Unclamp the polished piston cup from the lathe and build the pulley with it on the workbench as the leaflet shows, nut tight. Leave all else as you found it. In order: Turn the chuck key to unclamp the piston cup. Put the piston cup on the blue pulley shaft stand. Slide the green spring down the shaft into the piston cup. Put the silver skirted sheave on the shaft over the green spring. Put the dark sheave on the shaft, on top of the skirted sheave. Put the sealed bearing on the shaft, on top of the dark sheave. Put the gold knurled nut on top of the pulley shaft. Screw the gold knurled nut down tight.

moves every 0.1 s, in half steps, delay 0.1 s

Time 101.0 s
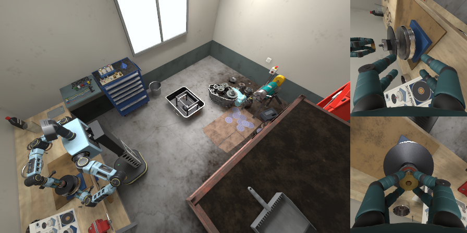C558 R226807280500600500598500479013t519486629i519516630m481516630r481484630e197754351 L276825262417548530546588487048t519532631i519468631m481468631r481532631e380767284

R500498503500376500500i502470483m502469482r502531482
R500498503500376500500i502470483m502469482r502531482
R500498503500374500500i502469483m502469483r502531482e499490502
R500498503500374500500i502469483m502469483r502531482
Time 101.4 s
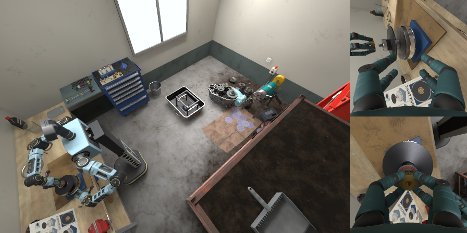C558 R226807280500600500590500544013t519486629i519516630m481516630r481484630e197753351 L276825262417548530546588487048t519532631i519468631m481468631r481532631e380767284

R502498504500374500500i502470483m502469482r502531482
R502498504500376500500i502470483m502469482r502531482
R502498504500376500500i502470483m502469482r502531482
R499498504500378500500t498517493i502470483m502469482r502531482e499492502
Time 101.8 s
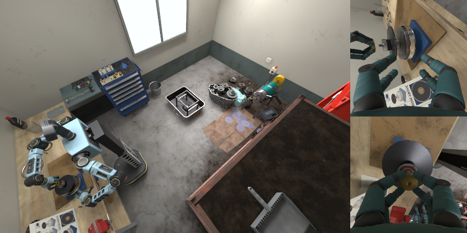C558 R227807280500600500542500591013t519486629i519516630m481516630r481484630e197752351 L276825262417548530546588487048t519532631i519468631m481468631r481532631e380767284

R499498504500394500500i502469483m502469482r502531482
R499498504500414500500i502470483m502469483r502532482
R500498503498446499500t498518492i502470483m502470482r502532482
R500498503498470499500i502470483m502470482r502532482
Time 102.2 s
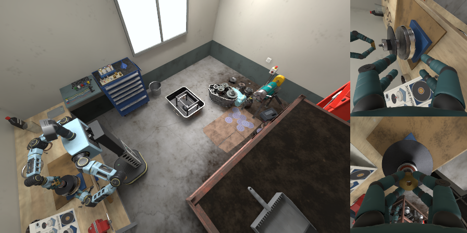C558 R226807280500600500493500600014t519486630i519516630m481516630r481484630e197751351 L276825262417548530546588487048t519532631i519468631m481468631r481532631e380767284

Ri502470483m502469482r502532482
Ri502470483m502469483r502532482
Ri502470483m502469483r502532482
Ri502470483m502469482r502532482
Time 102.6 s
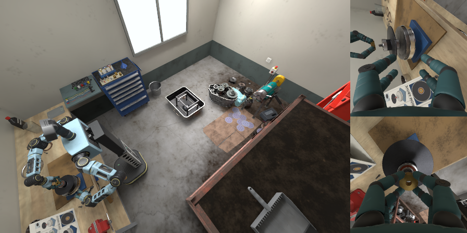C558 R226807280500600500488500599014t519486630i519516630m481516630r481484630e197751351 L276825262417548530546588487048t519532631i519468631m481468631r481532631e380767284

Ri502470483m502469482r502532482
Ri502470483m502469482r502532482
Ri502470483m502469482r502532482
Ri502470483m502469482r502532482
R501498506i502470483m502469482r502532482
Ri502470483m502469482r502532482
Ri502470483m502469482r502532482
Ri502470483m502469482r502532482
Ri502470483m502469482r502532482
Ri502470483m502469482r502532482
Ri502470483m502469482r502532482
Ri502470483m502469482r502532482
R500502503i502470483m502469482r502532482
R498510499i502470483m502469482r502532482
R500516497i502470483m502469482r502532482
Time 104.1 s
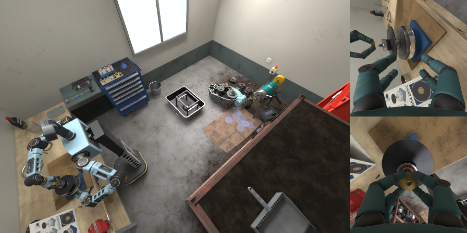C558 R226808280500600500488500599014t519486630i519516630m481516630r481484630e197752351 L276825262417548530546588487048t519532631i519468631m481468631r481532631e380767284

R500518497i502470483m502469482r502532482
R500516500i502470483m502469482r502532482
R499514502i502470482m502469482r502532481
R500512503i502470482m502469482r502532481
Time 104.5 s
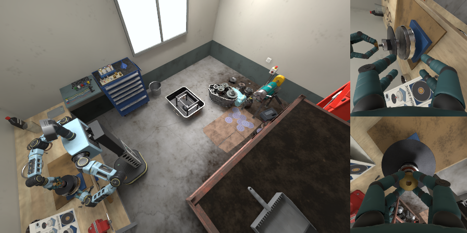C558 R226810279500600500488500599014t519486630i519516630m481516630r481484630e198753351 L276825261417548530546588487048t519532631i519468631m481468631r481532631e380767284

R500512503i502470483m502469482r502532482
R502512504i502470483m502469482r502532481
R502512504i502470483m502469482r502532481
R502508504i502470483m502469482r502532481
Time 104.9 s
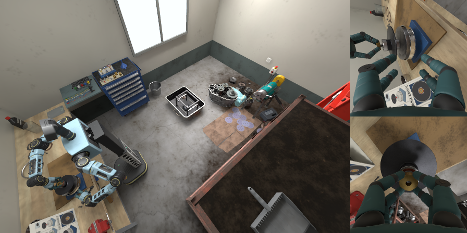C558 R226813279500600500488500599014t519486630i519516630m481516630r481484630e198754351 L276825262417548530546588487048t519532631i519468631m481468631r481532631e380767284

Ri503470483m502470482r502532481
Ri503470483m503470482r502531482
Ri503470483m503470482r503532482
Ri503470483m503470483r503532482
Ri503470483m503470483r503532482
Ri503470483m503470483r503532482
R503500503502526501500i503470483m503470483r503532482
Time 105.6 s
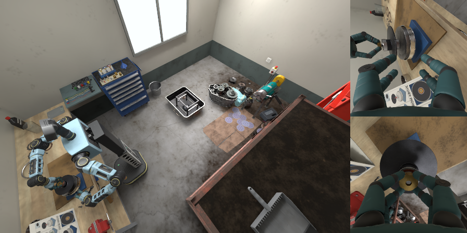C558 R226813279500600500488500599014t519486630i519516630m481515630r481484630e198754351 L276825262417548530546588487048t519532631i519468631m481468631r481532631e380767284

R502500504502572501500i503470483m503470483r503532482e505500494
R500500503500616500500i503470483m503470483r503532482
R500500503500644500500i503470483m503470483r503532482
R500500503500658500500i503470483m503470483r503532482
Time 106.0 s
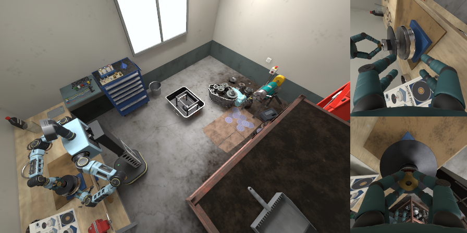C558 R226813279500600500535500594014t519486630i519516630m481515630r481484630e198755351 L276825262417548530546588487048t519532631i519468631m481468631r481532631e380767284

R500500503500662500500i503470483m503470483r503532482e503510500
R502500501500662500500i503470483m503470482r503532481
R502500501500662500500i503470483m503470482r503532481
R502500501500662500500t498517492i503470483m503470483r503532482e504508498
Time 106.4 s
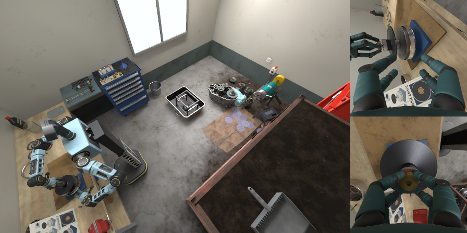C558 R226813279500600500594500534014t519486630i519516630m481515630r481484630e198757351 L276825262417548530546588487048t519532631i519468631m481468631r481532631e380767284

R500500503500662500500i503470483m503470483r503532482
R500500503498662499500i503470483m503470482r503532481
R500500503498664499500i503470483m503470482r503532481
R500500503498664499500i503470483m503470482r503532481e503512500
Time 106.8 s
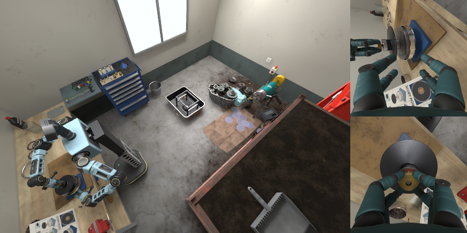C558 R226813279500600500586500449014t519485630i519516630m481515630r481484630e199758351 L276825262417548530546588487048t519532631i519468631m481468631r481532631e380767284

R500500503500664500500i503470483m503470482r503532481
R500500503500662500500i503470483m503470482r503532481
R500500503500662500500i503470483m503470482r503532481
R500500503498662499500i503470483m503470482r503532481e504514498
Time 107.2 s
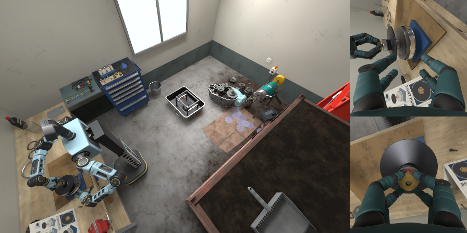C558 R226813279500600500516500401014t519485630i519516630m481515630r481484630e199761351 L276825262417548530546588487048t519532631i519468631m481468631r481532631e380766283

R500500503497662500500i503470483m503470482r503532481
R500500503497662500500i503470483m503470482r503532481
R500500503499662502500i503470483m503470482r503532481
R500500503500662500500i503470483m503470482r503532481
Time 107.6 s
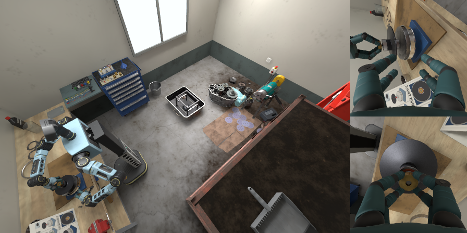C558 R226813279500600500435500424014t519485630i519516630m481516630r481484630e200763352 L276825262417548530546588487048t519532631i519468631m481468631r481532631e380767284

R500498503500664500500i503470483m503470482r503532481e508518499
R502498504498664499500i503470483m503470482r503532481
R500498503499662502500i503470483m503470482r503532481
R502500504499662502500t499509497i502484493m502484493r502517493
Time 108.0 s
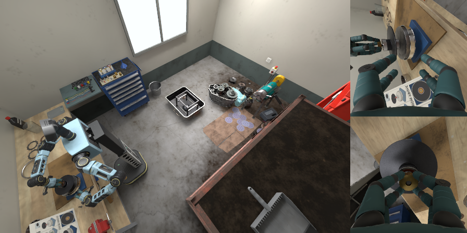C558 R226813279500600500400500502014t519485630i519516630m481516630r481484630e201767352 L276825262417548530546588487048t519532631i519468631m481468631r481532631e380767284

R502500504500662500500t500501500i500501500m500501500r500501500e514522498
R502500504500610500500t500498500i500502500m500502500r500498500
R500500503500516500500t500496500i500503500m500503500r500496500
R500500503499428502500t500492500i500506500m500506500r500492500
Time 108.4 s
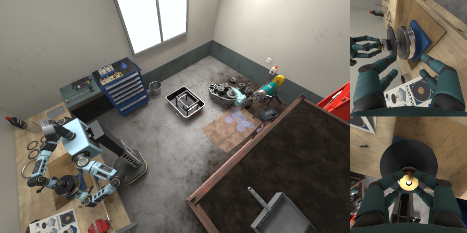C558 R226813279500600500420500560020t519483630i519519630m481519630r481482630e202769352 L276825261417548530546588487048t519532631i519468631m481468631r481532631e380767284

R500500503499372502500t499490500i500508500m500507500r500491500
R500498503500348500500t499493501i500508501m500508501r500494501e490474497
R500498503500338500500t500497501i500503501m500504501
R499498504500336500500m500501501
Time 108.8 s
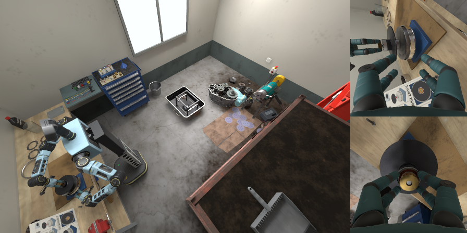C558 R226813279500600500400500491037t518474631i519527631m481527631r481474631e201766352 L276825262417548530546588487048t519532631i519468631m481468631r481532631e380767284

R499498504500334500500m500499500
R500498503500334500500e494474495
R500500503500334500500
R500498503500336500500
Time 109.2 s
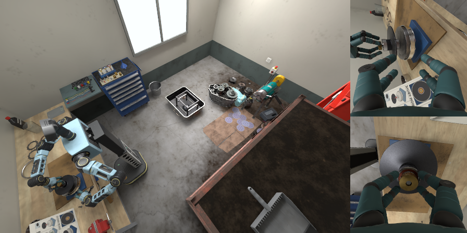C558 R226813279500600499444499417036t519474631i519526631m481526631r481474631e200763352 L276825262417548530546588487048t519532631i519468631m481468631r481532631e380767284

R499500504500336500500
R500498503500334500500
R500498503502334501500e498478496
R500498503502334501500
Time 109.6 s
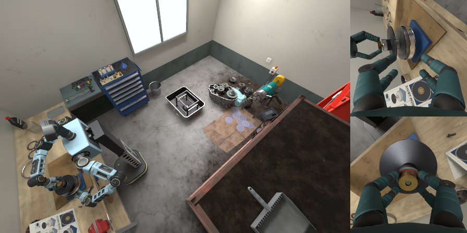C558 R226813279500600500530500404036t519474631i519526631m481526631r481474631e199760351 L276825262417548530546588487048t519532631i519468631m481468631r481532631e380767284

R500498503500334500500
R502500504500334500500
R501500506500336500500
R499498504500336500500
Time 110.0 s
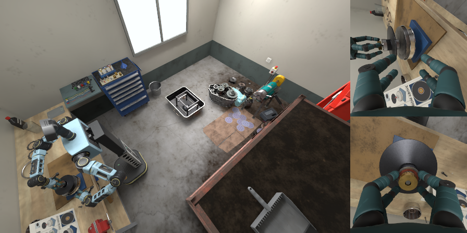C558 R226813279500600500593500463036t519474631i519526631m481526631r481474631e198758351 L276825262417548530546588487048t519532631i519468631m481468631r481532631e380767284

R499498504500336500500e501484493
R500498503500334500500
R500498503500334500500
R500498503500334500500
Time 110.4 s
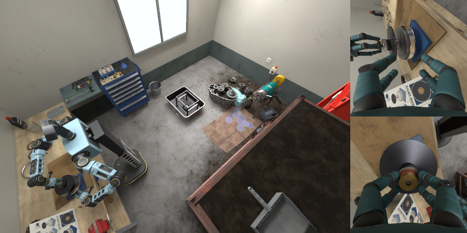C558 R226813279500600500587500549036t519474631i519526631m481526631r481474631e198756351 L276825262417548530546588487048t519532631i519468631m481468631r481532631e380767284

R500498503500334500500e502484494
R502500504500334500500
R500500503499334502500
R500500503499388502500t500512500i500488500m500488500r500512500
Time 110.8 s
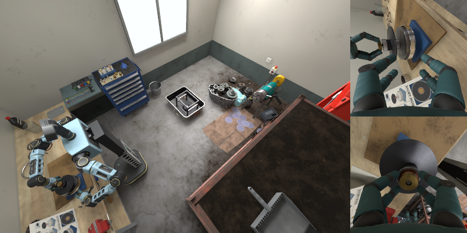C558 R226813279500600500517500599036t519474631i519526631m481526631r481474631e198754351 L276825262417548530546588487048t519532631i519468631m481468631r481532631e380767284

R500498503499482502500t500504499i500494499m500495499r500506499
R502498504500572500500t500511497i500483495m500483495r500518495
R502498504500628500500t500505500i500499500m500500499r500506500e502506501
R500498503500654500500t500500501i500499500m500500501r500501500
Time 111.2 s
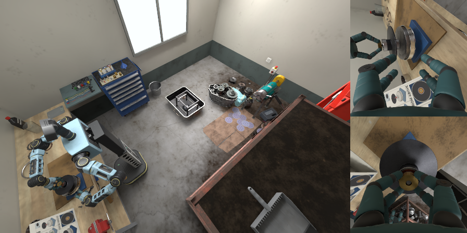C558 R226813279500600500527500596019t519482630i519518630m481518630r481483631e198755351 L276825262417548530546588487048t519532631i519468631m481468631r481532631e380767284

R500498503500662500500t500507497i500486495m500487496r500513495
R502500504500664500500t500516492i500472487m500473488r500526487
R502500504498666499500t500520490i500467482m500468483r500531482e500510503
R500498503500666500500m500471484
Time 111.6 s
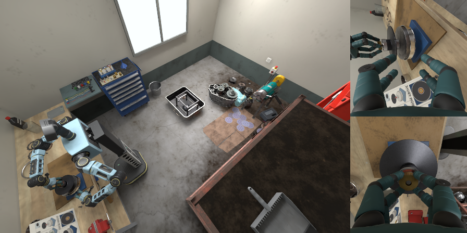C558 R226814279500600500591500541015t520484629i519516630m481515630r481484630e198757351 L276825262417548530546588487048t519532631i519468631m481468631r481532631e380767284

R500498503500666500500
R500498503500666500500i500470483
R502498504500666500500e503510500
R502498504499666502500
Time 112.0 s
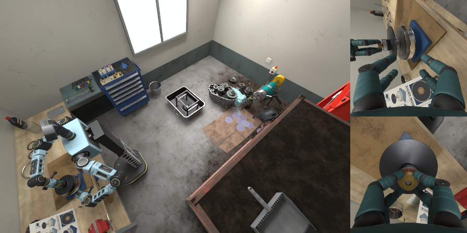C558 R226814279500600500589500455015t520485629i519516630m481515630r481485630e199758351 L276825262417548530546588487048t519532631i519468631m481468631r481532631e380767284

R502498504500666500500
R502498504500666500500
R502498504500666500500e504512501
R502498504500666500500
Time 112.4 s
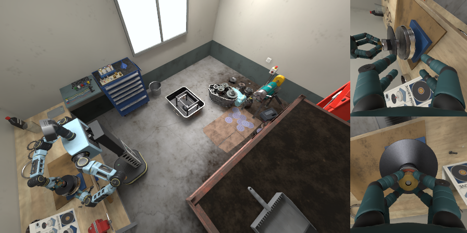C558 R226814279500600500521500402015t520485629i519516630m481515630r481485630e199761351 L276825262417548530546588487048t519532631i519468631m481468631r481532631e380767284

R502498504500666500500
R502498504500666500500
R502498504499666502500
R503498503499666502500e507518501
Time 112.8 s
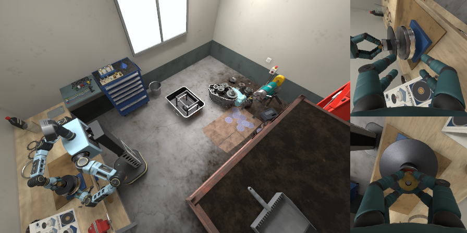C558 R226814279500600500437500422015t520485629i519516630m481515630r481485630e200763352 L276825262417548530546588487048t519532631i519468631m481468631r481532631e380766284

R503498503499664502500
R503498503498664499500
R503498503498666499500e508518499
R502498501498666499500t499509497i500484493m500485494r500517493
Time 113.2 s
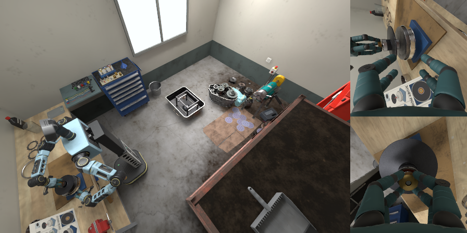C558 R226814280500600500400500500015t520485629i519516630m481515630r481485630e201767352 L276825262417548530546588487048t519532631i519468631m481468631r481532631e380767284

R502498501499666502500t500499500i500499500m500499500r500499500
R502498501500640500500t500498500i500502500m500502500r500498500
R502498501500592500500t500496500i500504500m500503500r500496500
Rt500493500i500507500m500507500r500492500
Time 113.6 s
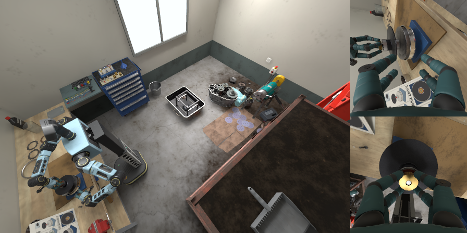C558 R226814279500600500428500570021t520482630i519519631m481519631r481482630e203770352 L276825262417548530546588487048t519532631i519468631m481468631r481532631e380767284

Rt499492501i500508500m500508500r500491500
Rt499495501m500508500
Ri500503500m500504500r500497500
Rm500501500
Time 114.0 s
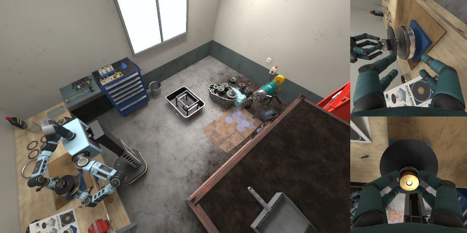C558 R226814279500600500434500575035t519475631i519526631m481527631r481474631e203770352 L276825261417548530546588487048t519532631i519468631m481468631r481532631e380767284

R499498504499474502500
R499498504499426502500
R500498503500382500500e490478500
R500500503500354500500
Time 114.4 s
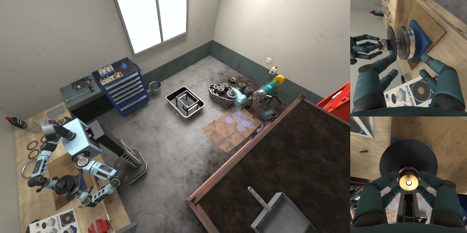C558 R226814279500600500415500552035t519475631i519526631m481527631r481474631e202769352 L276825262417548530546588487048t519532631i519468631m481468631r481532631e380767284

R499500504500342500500
R499500504500336500500
R499498504500334500500e490472497
R500498503500334500500
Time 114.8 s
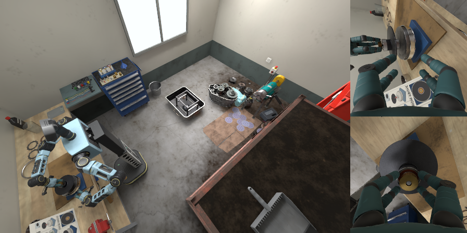C558 R226814279500600500405499469035t519475631i519526631m481527631r481474631e200765352 L276825262417548530546588487048t519532631i519468631m481468631r481532631e380767284

R500498503500336500500
R500498503500336500500
R500498503500336500500
R500498503500334500500
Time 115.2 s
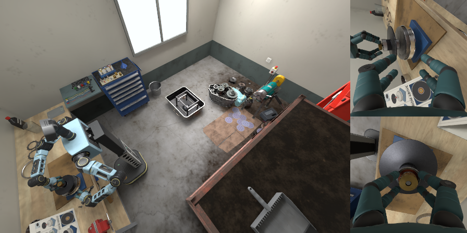C558 R226814279500600499464499407035t519475631i519526631m481526631r481474631e199762352 L276825262417548530546588487048t519532631i519468631m481468631r481532631e380767284

R500498503500334500500e498478493
R500500503502334501500
R499500504502334501500
R500498503500334500500
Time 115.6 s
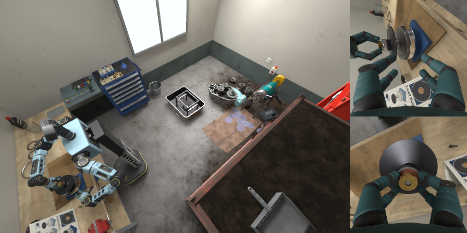C558 R226814279500600500550500413035t519475631i519526631m481526631r481474631e199759351 L276825262417548530546588487048t519532631i519468631m481468631r481532631e380767284

R500498503500334500500
R502498504500336500500e498486499
R501498506502336501500
R499498504502334501500
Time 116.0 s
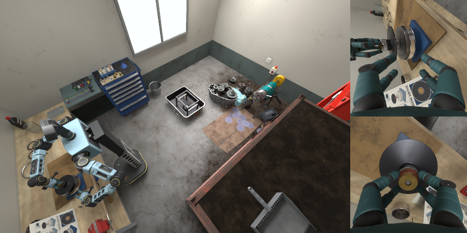C558 R226814279500600500599500484035t519475631i519526631m481526631r481474631e198757351 L276825262417548530546588487048t519532631i519468631m481468631r481532631e380767284

R500500503500334500500
R500500503500334500500e500488497
R500500503500334500500
R500498503500334500500
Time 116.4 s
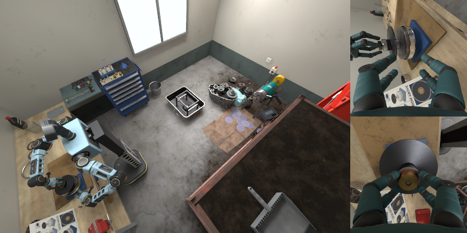C558 R226814279500600500574500567035t519475631i519526631m481526631r481474631e198756351 L276825262417548530546588487048t519532631i519468631m481468631r481532631e380767284

R502498504500334500500
R502498504500336500500e500486497
Rt500511500i500489500m500489500r500511500
R500498503500482500500
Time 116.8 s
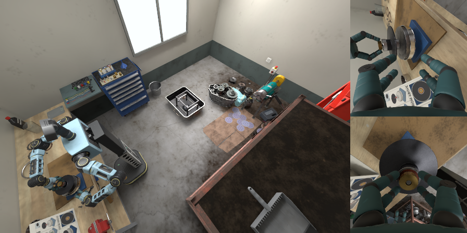C558 R226814279500600500500500600031t519477631i519525631m481525631r481475631e198754351 L276825262417548530546588487048t519532631i519468631m481468631r481532631e380767284

R500498503500572500500t500507500i500490500m500490500r500510500
R500500503500630500500t500503498i500493498m500494498r500506498
R502500504500654500500t500509495i500485493m500485493r500513494
R500500503499662502500t500516492i500476487m500476487r500523488e503508500
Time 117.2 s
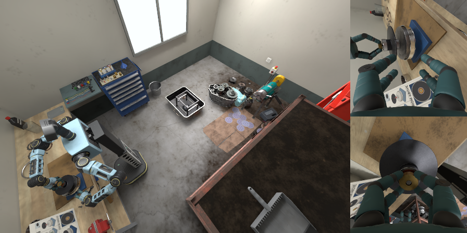C558 R226814279500600501547500589018t519483630i519517631m481517630r481483630e198755351 L276825262417548530546588487048t519532631i519468631m481468631r481532631e380767284

R500498503499664502500t500518491i500472485m500473485r500527485
R500498503499666502500t499518492i500472485m500473486r500528485
R500496503498666499500
R500496503498666499500m500474486e503508497
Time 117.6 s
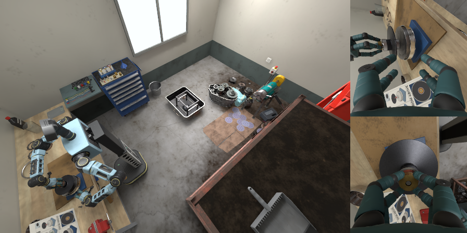C558 R226814279500600500598500520015t519485629i519516630m481515629r481484630e198757351 L276825262417548530546588487048t519532631i519468631m481468631r481532631e380767284

R500496503500666500500t499516493
R502496504500666500500
R502496504500666500500
R502496504500666500500e504508498
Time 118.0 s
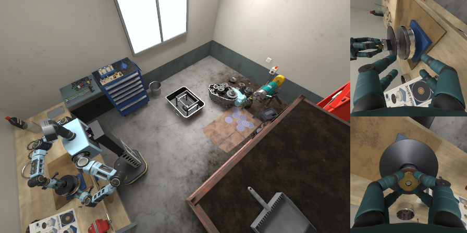C558 R226814279500600500577500436015t519485629i519516630m481515629r481484630e199759351 L276825261417548530546588487048t519532631i519468631m481468631r481532631e380767284

R502496504500666500500
R502496504500666500500
R502496504499666502500
R502496504499664502500
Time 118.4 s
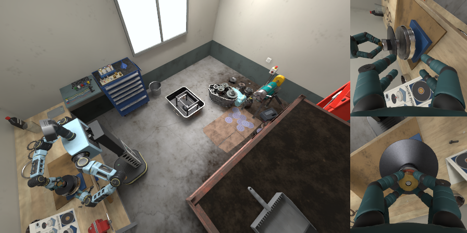C558 R226814279500600500499500400015t519485629i519516630m481515629r481484630e199761351 L276825261417548530546588487048t519532631i519468631m481468631r481532631e380767284

R502496504499664502500
R502496504497666500500e506516499
R502496504497666500500
R502496504498666499500
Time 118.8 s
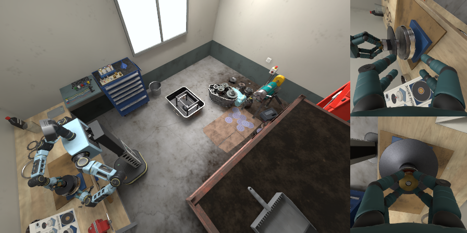C558 R226814279500600500422500438015t519485629i519516630m481515629r481484630e200764352 L276825262417548530546588487048t519532631i519468631m481468631r481532631e380767284

R502496501500666500500
R502496501500666500500e511518499
R502496501500666500500t499508497i500485494m500486494r500515494
R502496501499666502500t500499500i500501500m500499500r500501500
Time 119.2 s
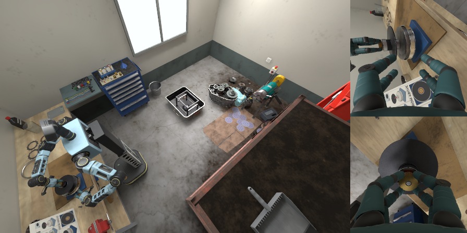C558 R226814279500600500402500522015t519485629i519516630m481516629r481484630e202767352 L276825262417548530546588487048t519532631i519468631m481468631r481532631e380767284

R500496503499612502500t500498500i500502500m500502500r500498500
R500498503499518502500t500496500i500504500m500503500r500496500
R500498503500428500500t500494501i500506500m500505500r500493500e493484499
R500498503500372500500t499493501i500507500m500507500r500492500
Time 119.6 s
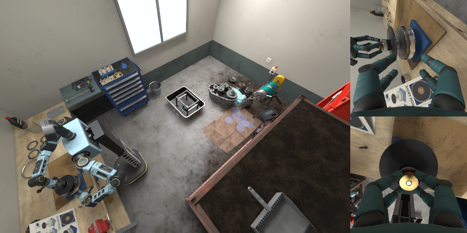C558 R226814279499600500414500550025t519480629i519521630m481520630r481480630e202769352 L276825262417548530546588487048t519532631i519468631m481468631r481532631e380767284

R499498504500348500500i500505501m500508501r500494501
R499500504500338500500t500497501m500505501r500497501
R499500504500336500500m500502501e490472497
R500498503500334500500t500499501
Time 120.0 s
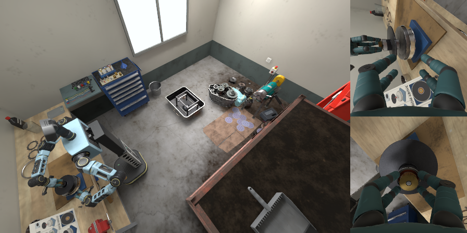C558 R226814279500600500405499469035t519475631i519526631m481527631r481474631e200765352 L276825262417548530546588487048t519532631i519468631m481468631r481532631e380767284

R500498503500334500500m500499500
R500498503500334500500
R500500503501336498500
R500498503500336500500
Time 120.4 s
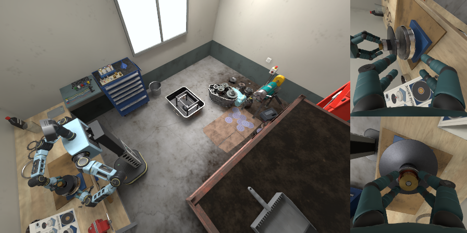C558 R226814279500600499464499407036t519474631i519526631m481526631r481474631e199762352 L276825262417548530546588487048t519532631i519468631m481468631r481532631e380767284

R500498503500336500500e497482497
R501498506500334500500
R499498504502334501500
R500498503502334501500
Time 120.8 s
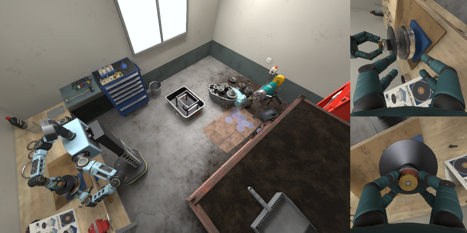C558 R226814279500600500550500413036t519474631i519526631m481526631r481474631e199759351 L276825262417548530546588487048t519532631i519468631m481468631r481532631e380767284

R500498503500334500500e501482493
R500500503500334500500
R500500503500334500500
R500498503500334500500
